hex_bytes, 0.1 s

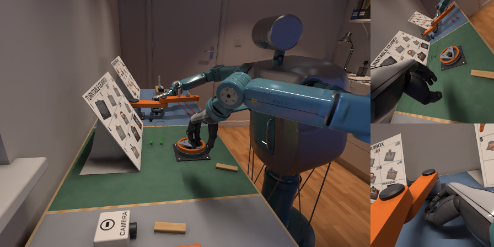R -142 411 1156, -2 57 -82, -100 0 2, 8, tips 15 31 124, 16 65 125, 6 44 68. L 63 307 567, 0 100 0, 64 0 -77, 29, tips 15 -25 124, 24 -69 125, 6 -68 125. Base. Camera 440, 2 38 92, 100 -5 0

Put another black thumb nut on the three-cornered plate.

7BA7DC783800800800FFF800800800800800800800800800800800800800800800B34800800800800800800800800800800800800
